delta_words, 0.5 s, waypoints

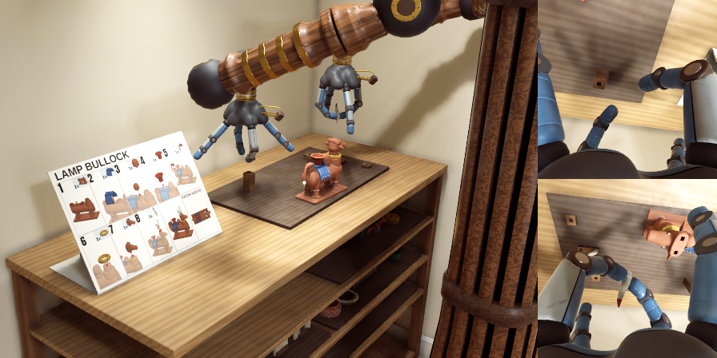R 236 572 1960, -1 100 1, -97 0 -24, 8, tips 0 -14 162, 115 0 177, 0 13 162, -116 0 177. L -55 643 1774, 0 100 0, 32 0 -95, 53, tips 0 36 166, 144 0 159, 0 -36 166, -146 0 158. Base. Camera 1654, 1 37 93, 100 -2 0

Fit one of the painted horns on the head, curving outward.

R left 22 up 4 near 72 ccw 20 close 8t500504497i500500500m500494495r500500500 L right 0 open 1i503500497m500499500r500500500 B500500500
